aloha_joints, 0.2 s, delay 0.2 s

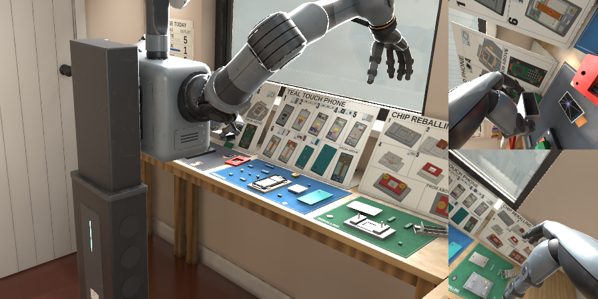R joints 51 132 -32 118 121 -62 18, 466 -421 437, 1 0 -100, 100 0 1, 96, tips 17 -13 122, 29 106 123, 6 107 125, -18 107 121. L joints 81 66 -113 112 25 -79 83, 589 311 76, 2 63 -77, -99 -8 -10, 26, tips 16 -17 124, 26 -75 125, 6 -45 64, -14 -43 57. Torso joints 643. Base. Camera -720 -1128 667, 63 70 -32, 75 -66 3
[1.409, 1.155, -1.979, 1.959, 0.444, -1.376, 1.454, 0.28, 0.016, -0.017, 0.124, 0.026, -0.075, 0.125, 0.006, -0.045, 0.064, -0.014, -0.043, 0.057, 0.897, 2.309, -0.550, 2.053, 2.105, -1.076, 0.314, 1.00, 0.017, -0.013, 0.122, 0.029, 0.106, 0.123, 0.006, 0.107, 0.125, -0.018, 0.107, 0.121, 0.643, 0.000, 0.000, 0.000]

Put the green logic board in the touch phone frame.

[1.404, 1.171, -1.970, 1.971, 0.440, -1.393, 1.487, 0.12, 0.018, -0.033, 0.120, 0.025, -0.059, 0.122, 0.006, -0.045, 0.063, -0.013, -0.043, 0.056, 0.899, 2.311, -0.551, 2.054, 2.106, -1.075, 0.314, 1.00, 0.017, -0.013, 0.122, 0.029, 0.106, 0.124, 0.006, 0.107, 0.125, -0.018, 0.107, 0.121, 0.643, 0.000, 0.000, 0.000]
